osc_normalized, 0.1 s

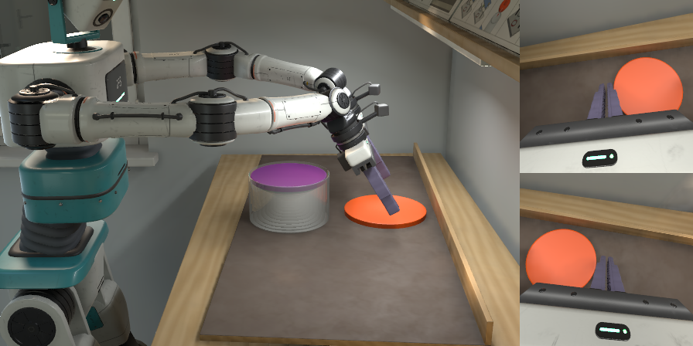R 723 -69 74, 50 -5 -86, -10 -99 0, 5. L 747 162 74, 51 -6 -86, -10 -99 1, 6. Base. Camera 443 -1398 603, 0 95 -32, 100 -1 -2

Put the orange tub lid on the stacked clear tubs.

[0.000, 0.000, 0.000, 0.000, 0.000, 0.000, 0.88, 0.000, 0.000, 0.000, 0.000, 0.000, 0.000, 0.87, 0.000, 0.000, 0.000]
